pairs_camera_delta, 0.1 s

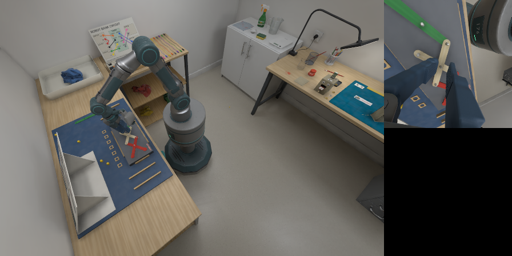R -417 14 1037, 30 53 79, 95 -17 -25, 23. Base. Camera 1778, -2 -56 -83

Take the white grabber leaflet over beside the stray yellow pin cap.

position x=-8 y=-45 z=+15 rotation rx=+2.3 ry=-2.2 rz=-0.4 grip=+40 | base forward=+0 left=+0 turn_left=+0.0
